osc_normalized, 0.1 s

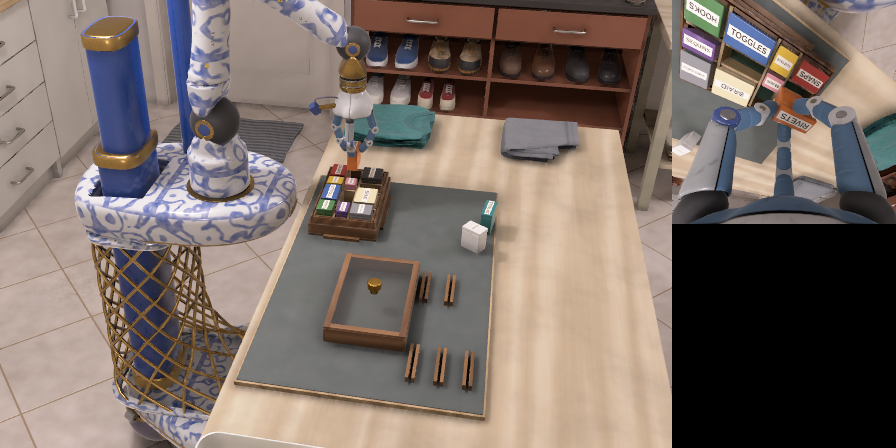R 367 55 148, 1 1 -100, 0 100 1, 22, tips 0 -16 146, 18 10 146, -18 10 146. Base. Camera 641 -1584 1038, -16 82 -55, 98 19 0

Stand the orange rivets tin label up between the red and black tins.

[0.000, 0.012, -0.028, 0.004, 0.002, 0.007, 0.89, 0.000, 0.000, 0.000, 0.000, 0.000, 0.000, 0.008, 0.002, -0.006, 0.000, 0.000, 0.000]
